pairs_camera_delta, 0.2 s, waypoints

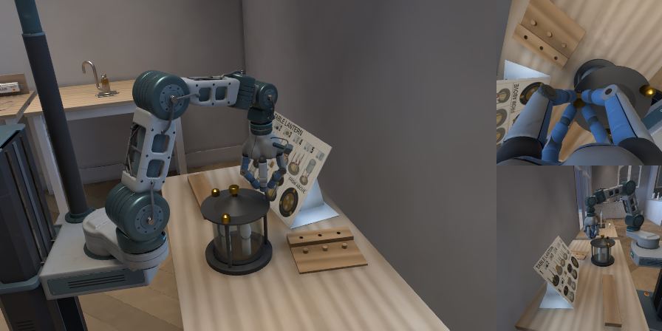R 45 51 1193, 5 90 43, -100 3 5, 18, tips 0 -19 157, 18 0 156, 0 19 157, -19 0 156. Base. Camera 785, -5 -90 -43

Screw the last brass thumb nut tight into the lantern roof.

position x=+1 y=+5 z=+1 rotation rx=-0.4 ry=-6.3 rz=-3.0 grip=-15 thumb thumb_x=+0 thumb_y=+8 thumb_z=-4 index index_x=-13 index_y=+0 index_z=-6 middle middle_x=+0 middle_y=-13 middle_z=-6 ring ring_x=+13 ring_y=+0 ring_z=-6 | base forward=+0 left=+0 turn_left=+0.0
